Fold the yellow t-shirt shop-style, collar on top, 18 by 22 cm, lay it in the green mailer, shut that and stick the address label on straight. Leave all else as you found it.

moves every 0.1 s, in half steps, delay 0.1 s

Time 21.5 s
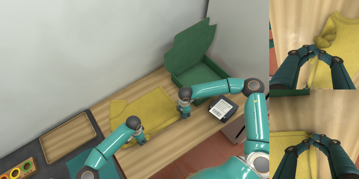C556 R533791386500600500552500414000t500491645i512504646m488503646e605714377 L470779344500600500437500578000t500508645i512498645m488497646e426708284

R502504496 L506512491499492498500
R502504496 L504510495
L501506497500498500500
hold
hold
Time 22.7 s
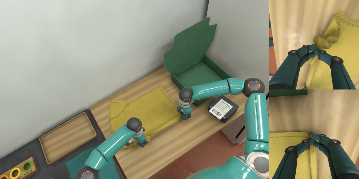C556 R533791386500600500552500414000t500491645i512504646m488503646e605714377 L470780344500600500438499578000t500508645i512498645m488497646e426708285

R494494509 L479496531500522500500
R493496511 L479502534500526500500
R493496511 L477508535501530502500
R493498511 L477512535501532502500
R493500511 L478516532500532500500
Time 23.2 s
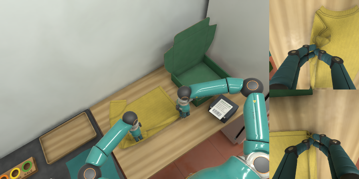C556 R531790389500600500552500414000t500491645i512504646m488503646e603714377 L464780353500600500458500591000t500508645i512498645m488497646e427712289

R495504510 L478522532500534500500
R493506511 L479526531501534502500
R493506511 L482526528501530502500
R495506510 L484524524500524500500
R495506508 L487520517500518500500
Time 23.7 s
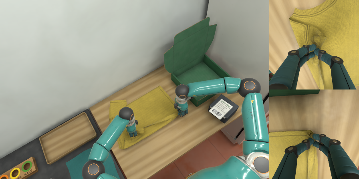C556 R529791392500600500552500414000t500491645i512504646m488503646e601715378 L459786362500600500487500599000t500508644i512498645m488497646e429718294

R494506506 L491518512501514502500
R496504505 L494514509501510502500
L496508505500506500500
R500502500
R500502500
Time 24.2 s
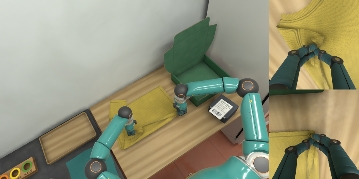C556 R528792393500600500552500414000t500491645i512504646m488503646e599715378 L457790364500600500497500600000t500508644i512498645m488497646e429720295

hold
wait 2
R499500503500498500500t500525485i500482489m500481489 L499502503t500478486i500515491m500517490
R499502503501498502500t500511494i500495496m500496496 L500502504t500492494i500501497m500503496
R498502504t500493499i500511500m500512500 L500502507500502500500t500510500i500485501m500487500
R498500504501500502500t500486501i500516501m500518501 L500502507t500517502i500480502m500481502
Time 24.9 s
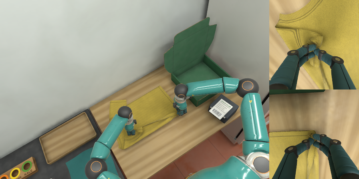C556 R528792393499600501553501415000t500491644i512507646m488505645e600715378 L457790365500600500497500600000t500509643i512494645m488494645e430721296

R496500505504500502500t500484501i500517501m500518501 L500504507t500519503i500480502m500480502
R495500508t500491501i500510501m500511501 L501504509t500510501i500490501m500489501
R495498508504500502500i500503500m500504500 L501502509t500503500m500497500
R495498508504500502500 L501502509t500499500
R495498508504500502500t500501500m500499500 L500500512
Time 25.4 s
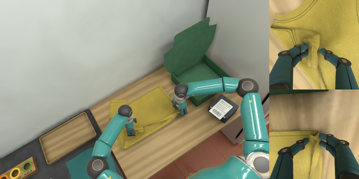C556 R527792395498600504552504415027t500477645i512521647m488522646e599715378 L457791367500600500498500600031t500525646i512477647m488477647e431722297

R495500510505500504500 L499500514
R491498512507500503500 L500500516
R490498515508500505500 L500500519
R489498516509500506500 L499500522
R490498518509500506500 L498500524
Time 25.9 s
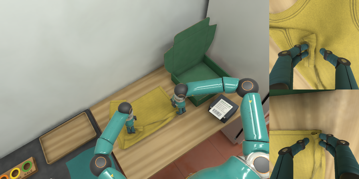C556 R525791399493599510552512416026t500478645i512521647m488521646e599714378 L457791372500600500497500600030t500524646i512477647m488477647e434723301

R488498519509500506500 L498500524
R488498519509500506500 L498500524
R488498519510500505500 L499500526
R488496519510500505500e501506502 L499498526
R488490519509500506500 L499492526
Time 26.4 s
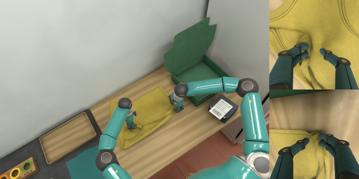C556 R521791404488598518552522417026t500478645i512521647m488521646e599715378 L457791379500600500498500600030t500524646i512477647m488477647e439725306

R491484520509502506500 L498484524
R490476518509500506500 L499476522
R489470513508500505500 L500470519
R493462511507500503500 L499466514
R494460509505500504500 L500462512
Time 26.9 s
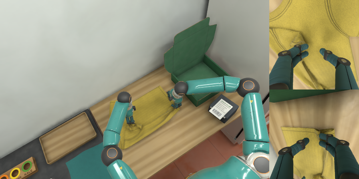C556 R519784409484595525550530419026t500478645i512521647m488521646e600713377 L456784385500600500497500600030t500524646i512477647m488477647e445723310

R497466507504500502500 L501466509
R498476504 L500474507
R498486501 L499486503
hold
hold
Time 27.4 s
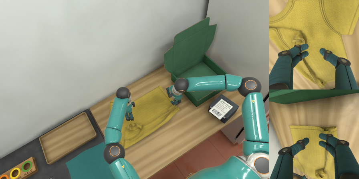C556 R518778410483595527550532419026t500478645i512521647m488521646e600710376 L456778386500600500498500600030t500524646i512477647m488477647e448721311

hold
R502492496t500491500i500508500m500509500
R505482492t500483500i500517500m500517500
R511464487496500498500t500476500i500524500m500524500
R518448480492500495500t500479500i500522500m500522500e513488494
R527440472492500495500t500486500e524488493
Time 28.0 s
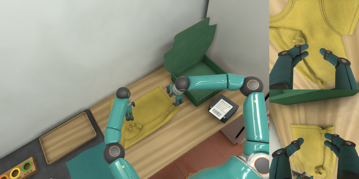C556 R520770407484596524550529418071t500455646i512543647m488543647e602708375 L456778386500600500498500600030t500524646i512477647m488477647e448721311

R533444466492500495500
R537450461491500494500
R541456459491500494500
R548462459491500494500
R554466458491500494500
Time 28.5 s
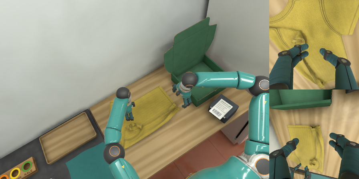C556 R531757396489598517551520417084t500448646i512550647m488550647e611704372 L456778386500600500498500600030t500524646i512477647m488477647e448721311

R559470455489500493500
R563474453489500493500
R560480456491500494500e547508488
R556488461492500495500
R540496473495500496500
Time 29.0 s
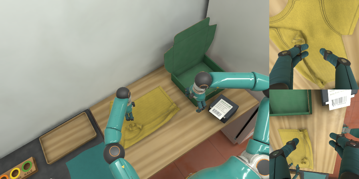C556 R547751384494599509552511415084t500448646i512550647m488550647e624705368 L456778386500600500498500600030t500524646i512477647m488477647e448721311

R525498483
R512498493
hold
hold
hold
hold
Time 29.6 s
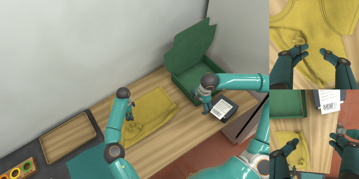C556 R550751382495600508552510415084t500448646i512550647m488550647e627705367 L456778386500600500498500600030t500524646i512477647m488477647e448721311

hold
R501500502
R505498504500502500500
R509498506500504500500
R510496508502504499500
R511496510502504499500e508494493
R513496511503506501500e508492490
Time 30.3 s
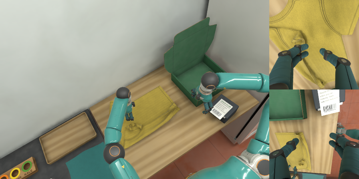C556 R552750383495599509550510414084t500448646i512550647m488550647e628705366 L456778386500600500498500600030t500524646i512477647m488477647e448721311

R514494512503506501500e513494490
R517494513503506501500e514498492
R520494514503508501500e515500491
R521496515503510501500e517500490
R521494515501510502500e517500490
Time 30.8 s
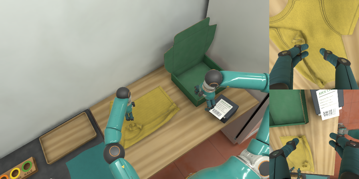C556 R557749387496599512544512411084t500448646i512550647m488550647e632704364 L456778386500600500498500600030t500524646i512477647m488477647e447721311

R524494516501508502500e519500489
R525496515502508503500e522504489
R524498516502510503500e522506489
R525500518499512503500e520506490
R526500517498510504500e521512492
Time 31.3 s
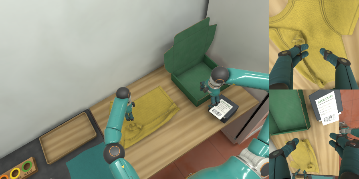C556 R564747391494599513536515408084t500448646i512550647m488550647e637705361 L456778386500600500498500600030t500524646i512477647m488477647e448721311

R525502515499510505500e521514492
R523504514499510505500e519514493
R520504514497508507500e518518496
R517508513497508507500e515520498
R516512514495508508500
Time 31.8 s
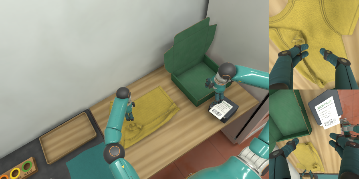C556 R570748395489599512526514405084t500448646i512550647m488550647e643710359 L456778386500600500498500600030t500524646i512477647m488477647e448721311

R510512513495506508500
R506516510492506507500
R502518508492504507500e507524508
R498518508492502507500e503528512
R490518506494500509500e499534517
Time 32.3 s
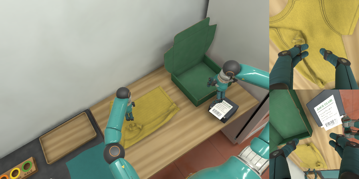C556 R572752398483598507520510403084t500448646i512550647m488550647e645717361 L456778386500600500498500600030t500524646i512477647m488477647e448721311

R484520505491498508500e496528516
R480520503491498505500e491526520
R477518500491496505500e487526522
R471518499491494505500e485520521
R468516498493494504500e482514520
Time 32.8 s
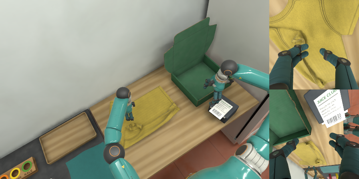C556 R567758398477597498522503403084t500448646i512550647m488550647e642724366 L456778386500600500498500600030t500524646i512477647m488477647e448721311

R466512497495492503500e477514523
R464512494494492501500e475514524
R463510492496490500500e471508525
R462508491496490500500e470502523
R460506489497490499500e469496521
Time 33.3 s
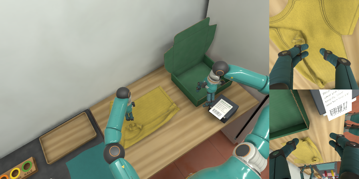C556 R557761397476597491530499405084t500448646i512550647m488550647e635726373 L456778386500600500498500600030t500524646i512477647m488477647e448721311

R462504491498490497500e468490520
R462502488500488496500e463486520
R465500489500488496500e468488517
R467498487501490495500e465484516
R469498488503490493500e468478513
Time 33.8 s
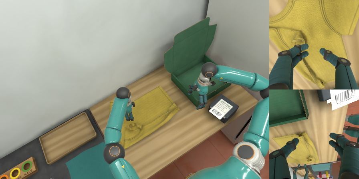C556 R547762394480597487539496408084t500448646i512550647m488550647e626723378 L456778386500600500497500600030t500524646i512477647m488477647e448721311

R472496489503490493500e467476511
R476494491503492493500e472476508
R479492492506492494500e475476506
R481492493506492494500e473474505
R484494493505494492500e474476504
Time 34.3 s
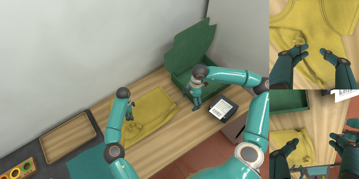C556 R540760391487599490547497412084t500448646i512550647m488550647e618717380 L456778386500600500498500600030t500524646i512477647m488477647e448721311

R485492495505496492500e478476502
R488492496506496494500e478474499
R491490496506496494500e482472497
R492490498506496494500e483478499
R495492499506498494500e485478498
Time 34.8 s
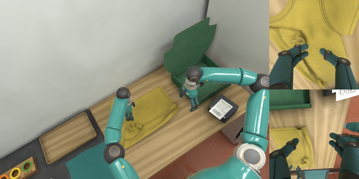C556 R537758390494600494550498414084t500448646i512550647m488550647e612710380 L456778386500600500498500600030t500524646i512477647m488477647e448721311

R496494500506498494500e488478496
R496494498504498495500
R497494499504498495500
R498494501e495486496
R498496501503500498500e497484495
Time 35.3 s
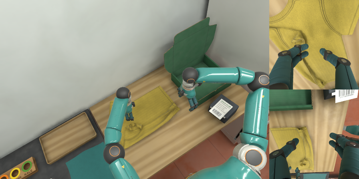C556 R536756390499600499552499415084t500448646i512550647m488550647e610706379 L456778386500600500498500600030t500524646i512477647m488477647e448721311

R499496498
hold
R500500500
hold
hold
R497504502t500504500i500498500m500498500
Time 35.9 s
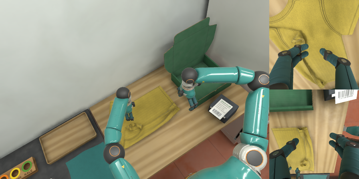C556 R536755390500600500552500415084t500448646i512550647m488550647e609704379 L456778386500600500498500600030t500524646i512477647m488477647e448721311

R491508508t500513500i500490500m500489500
R482516513i500489500m500488500
R477522516i500489500m500488500
R472528519t500504500i500488500m500488500
R469534521500498500500t500509500i500488500m500489500
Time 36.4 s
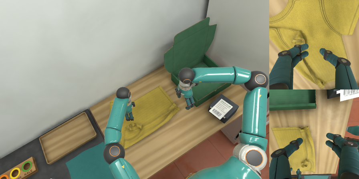C556 R532759393500600500552500415060t500461646i512538647m488537647e604706381 L456778386500600500498500600030t500524646i512477647m488477647e448721311

R471536522t500510500i500495500m500495500
R473536521t500505500i500495500m500496500
R475538517t500502499i500497499
R479540515t500508498i500491498m500492498
R483540515t500502500i500499500m500499500e484510505
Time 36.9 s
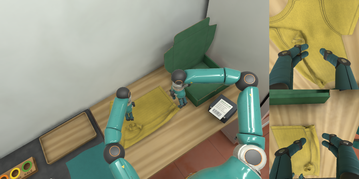C556 R525769399500600500553499415041t500470645i512528647m488528647e597710384 L456778386500600500498500600030t500524646i512477647m488477647e448721311

R487542513
R489540509
R494542506
R496544505
R496546505
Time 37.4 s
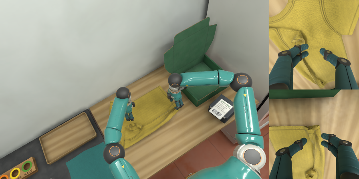C556 R522781402500600500553500415039t500471646i512527647m488527647e593715385 L456778386500600500498500600030t500524646i512477647m488477647e448721311

R498542504
R499536503
R498528501
R500516500
R500508500
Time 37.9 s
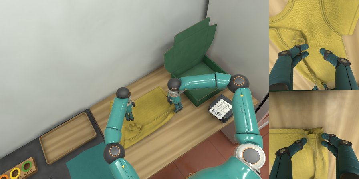C556 R521791402500600500553500415039t500471646i512527647m488527647e592718386 L456778386500600500498500600030t500524646i512477647m488477647e448721311

R500502500
hold
hold
Rt500505500i500495500m500495500
hold
Rt500505500i500495500m500495500
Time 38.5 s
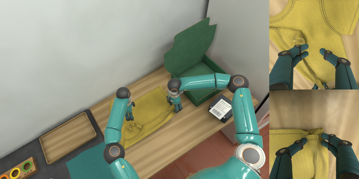C556 R521791402500600500553500415034t500474646i512525647m488525647e592719386 L456778386500600500498500600030t500524646i512477647m488477647e448721311

Rt500505500i500495500m500495500
Rt500505500i500495500m500495500
Rt500505500i500495500m500495500
Rt500505500i500495500m500495500
Rt500505500i500495500m500495500
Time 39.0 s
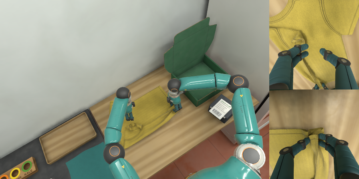C556 R521791402500600500553500415019t500481646i512518647m488518647e592719386 L456778386500600500498500600030t500524646i512477647m488477647e448721311

Rt500505500i500494500m500495500
Rt500505500i500494500m500495500
Rt500505500i500494500m500494500
Rt500505500i500494500m500494500
Rt500505500i500494500m500494500
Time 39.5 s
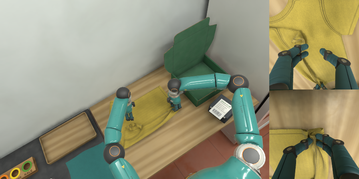C556 R521791402500600500553500415004t500489646i512510647m488511647e592719386 L456778386500600500498500600030t500524646i512477647m488477647e448721311

Rt500506500i500493500m500494500
Rt500506499i500493499m500494499
Rt500507499i500493499m500493499
Rt500509496i500492496m500493497
Rt500520489i500483491m500484492
Rt500530482i500475486m500476487
Rt500531480i500473485m500475486
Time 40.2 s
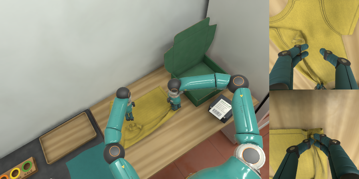C556 R521791402500600500553500415000t500493646i512505648m488505647e592719386 L456778386500600500498500600030t500524646i512477647m488477647e448721311

Rm500475486
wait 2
R502496499
R503490498
R507482496
R509476492
R512470486500502500500
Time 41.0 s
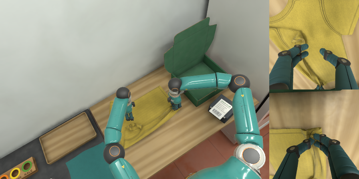C556 R523788401500600500553500415000t500493646i512505648m488505647e594717386 L456778386500600500498500600030t500524646i512477647m488477647e448721311

R515470479
R520474471e525480492
R522480468e527480491
R522486468
R522494468
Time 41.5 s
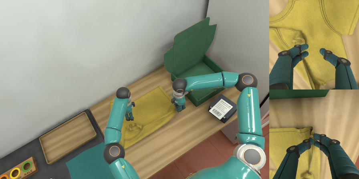C556 R528781394500600500552500415000t500493646i512505648m488505647e601713384 L456778386500600500498500600030t500524646i512477647m488477647e447721311

R521498469
R520502471
R518506475
R514510480
R509510488
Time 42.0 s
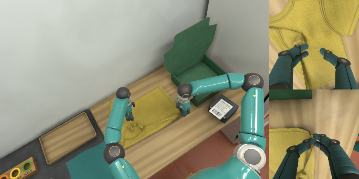C556 R532782386500600500552500415000t500493646i512505648m488505647e606712383 L456778386500600500498500600030t500524646i512477647m488477647e447721311

R505508492
hold
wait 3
R501502497
R501506495
R505512492
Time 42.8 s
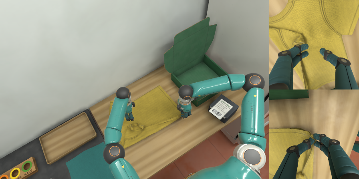C556 R533784385500600500552500415000t500493646i512505648m488505647e606713383 L456778386500600500498500600030t500524646i512477647m488477647e448721311

R505518490
R505524490
R505528490
R503522493497500499500
R500512500
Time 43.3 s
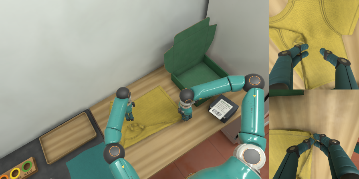C556 R534789382500600500552500415000t500493646i512505648m488505647e607715383 L456778386500600500498500600030t500524646i512477647m488477647e448721311

R494496509495500499500
R488482519490500495500
R482478528484500489500
R478484532479500485500
R475492536475500482500e432506511
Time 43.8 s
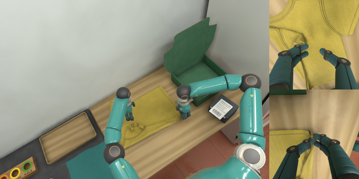C556 R532787387506599490552488415000t500493646i512505648m488505647e599716385 L456778386500600500498500600030t500524646i512477647m488477647e448721311

R475500536472498482500
R478506532472498482500
R482514528474500483500
R486514523477500486500
R489516516483500487500
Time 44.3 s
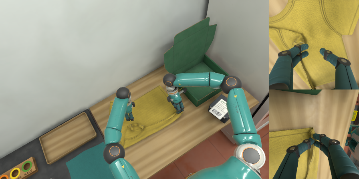C556 R527788394522591465548459422000t500493646i512505648m488505647e580722387 L456778386500600500498500600030t500524646i512477647m488477647e448721311

R493512511489500490500
R497510507494500494500
hold
hold
hold
